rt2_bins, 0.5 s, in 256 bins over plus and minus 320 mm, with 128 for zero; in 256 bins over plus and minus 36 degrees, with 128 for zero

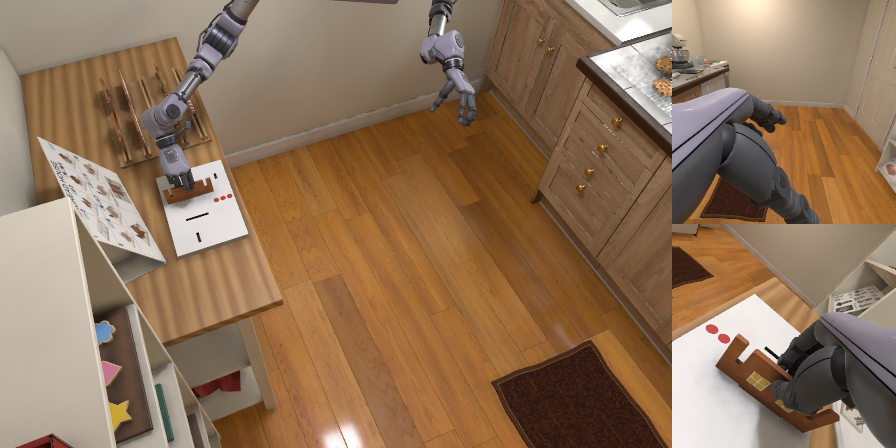R 527 -479 75, 12 7 -99, 81 56 14, 2, tips 16 42 122, 22 59 125, 5 57 124, -12 43 55, -28 40 51. L 297 300 244, 63 -29 -72, -63 -74 -25, 96, tips 15 12 123, 26 -105 124, 5 -106 125, -16 -106 122, -40 -102 103. Base. Camera 1584 131 1425, -58 -8 -81, -12 99 -1

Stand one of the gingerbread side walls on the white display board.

0 128 128 128 128 128 128 222 128 122 129 128 132 129 128 132 129 128 128 128 128 128 128 128 128 128 128 128 128 0 128 128 128 128 128 128 128 128 128 128 128 128 128 128 128 128 128 128
